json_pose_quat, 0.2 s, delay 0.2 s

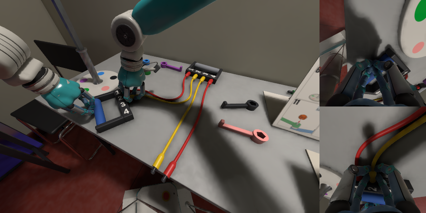R 468 50 19, 8 18 -98, -92 40 0, 15, tips 0 -12 122, 13 0 122, 0 16 122, -16 0 122. L 418 187 20, 17 -26 -95, 93 37 6, 2, tips 0 8 123, 7 0 124, 0 -7 125, 1 0 118. Base. Head -8 48. Camera 154 -11 295, 66 -9 -74, -14 -99 0
{"right": {"position": [0.468, 0.050, 0.019], "rotation": [0.081, -0.545, 0.833, 0.053], "gripper": 0.015, "thumb": [0.000, -0.012, 0.122], "index": [0.013, 0.000, 0.122], "middle": [0.000, 0.016, 0.122], "ring": [-0.016, 0.000, 0.122]}, "left": {"position": [0.418, 0.187, 0.020], "rotation": [0.146, 0.558, 0.815, -0.061], "gripper": 0.002, "thumb": [0.000, 0.008, 0.123], "index": [0.007, 0.000, 0.124], "middle": [0.000, -0.007, 0.125], "ring": [0.001, 0.000, 0.118]}, "base": [0.000, 0.000, 0.000], "head": [-0.140, 0.838]}

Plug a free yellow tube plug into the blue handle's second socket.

{"right": {"position": [0.466, 0.052, 0.020], "rotation": [0.081, -0.546, 0.832, 0.053], "gripper": 0.000, "thumb": [0.000, 0.006, 0.111], "index": [-0.013, 0.000, 0.104], "middle": [0.000, -0.010, 0.105], "ring": [0.009, 0.000, 0.106]}, "left": {"position": [0.415, 0.194, 0.020], "rotation": [0.152, 0.561, 0.811, -0.068], "gripper": 0.000, "thumb": [0.000, -0.018, 0.103], "index": [-0.030, 0.000, 0.089], "middle": [0.000, 0.031, 0.089], "ring": [0.026, 0.000, 0.095]}, "head": [-0.138, 0.838]}
